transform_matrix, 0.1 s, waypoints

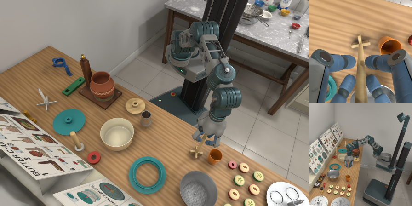R 406 527 180, 0 0 -100, 17 99 0, 29, tips 0 -24 157, 23 0 156, 0 24 156, -25 0 156. Base. Camera 855 718 921, -39 -48 -79, -83 56 7
matrix: -0.985 0.170 -0.003 0.406 0.170 0.985 -0.003 0.527 0.002 -0.003 -1.000 0.180; gripper: 0.029; thumb: 0.000 -0.024 0.157; index: 0.023 0.000 0.156; middle: 0.000 0.024 0.156; ring: -0.025 0.000 0.156
base: 0.000 0.000 0.000

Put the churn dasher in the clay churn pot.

matrix: -0.985 0.171 -0.001 0.406 0.171 0.985 -0.002 0.527 0.001 -0.002 -1.000 0.177; gripper: 0.017; thumb: 0.000 -0.016 0.158; index: 0.016 0.000 0.158; middle: 0.000 0.018 0.158; ring: -0.018 0.000 0.157
